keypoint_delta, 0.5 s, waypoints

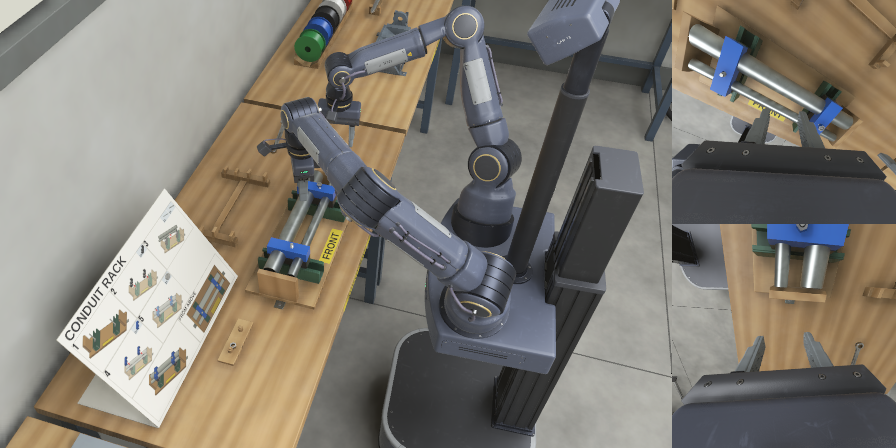R 21 1088 1345, 1 100 0, -99 0 13, 56. L -69 1059 1122, -1 100 0, -15 0 99, 40. Base. Camera 1245, 1 73 69, 100 -1 0

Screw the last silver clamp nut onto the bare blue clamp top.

R447507376495501539504501464 L420504316486501495514500503 B500500500
